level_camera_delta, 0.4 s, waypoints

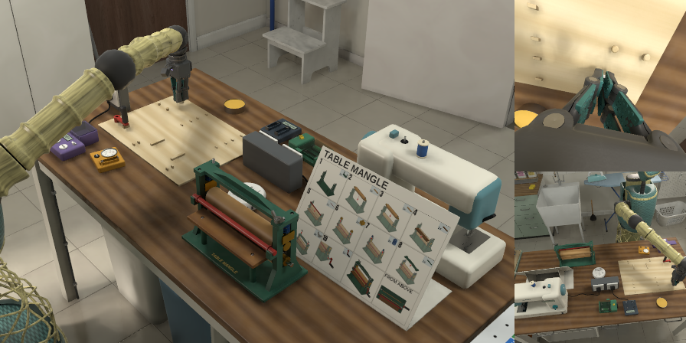R -295 1152 2163, 0 100 0, -61 0 79, 4. Base. Camera 1204, -1 57 82, 100 1 0

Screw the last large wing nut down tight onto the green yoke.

R511424475500507500496 B500500500
